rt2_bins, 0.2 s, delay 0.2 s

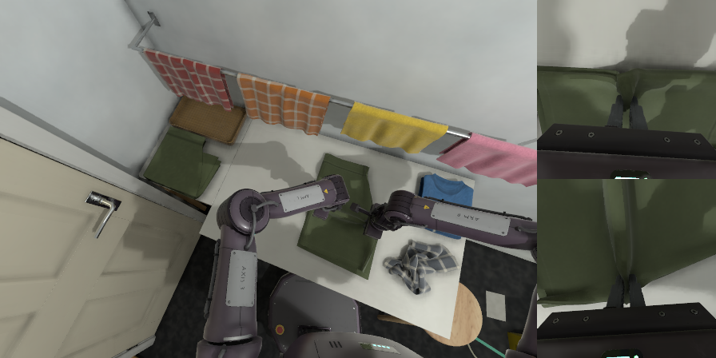R 429 -152 49, 4 0 -100, 94 -34 3, 8. L 488 16 49, 3 0 -100, 94 -34 3, 10. Base. Camera 289 128 988, 32 10 -94, 5 -99 -9

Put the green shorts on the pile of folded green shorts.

0 129 128 143 127 125 128 242 128 128 143 128 123 128 243 128 128 128
